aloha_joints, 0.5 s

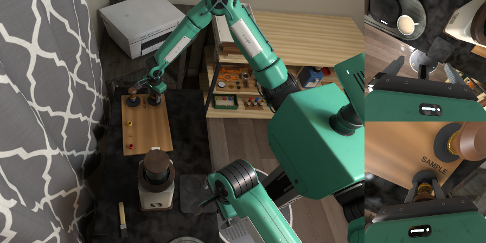R joints -35 136 -13 102 -45 38 150, 490 -552 41, 0 0 -100, 49 -87 0, 38. L joints 113 29 -88 106 -67 97 -101, 495 71 290, 0 0 -100, 0 -100 0, 110. Torso joints 631. Camera 717 192 1000, -27 -49 -83, -93 35 10
[1.966, 0.509, -1.541, 1.851, -1.176, 1.685, -1.771, 1.00, -0.609, 2.373, -0.223, 1.774, -0.778, 0.656, 2.611, 0.35, 0.631]

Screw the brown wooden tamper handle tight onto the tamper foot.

[1.966, 0.509, -1.541, 1.852, -1.176, 1.685, -1.770, 1.00, -0.561, 2.246, -0.135, 1.784, -1.005, 0.770, 2.026, 0.49, 0.631]
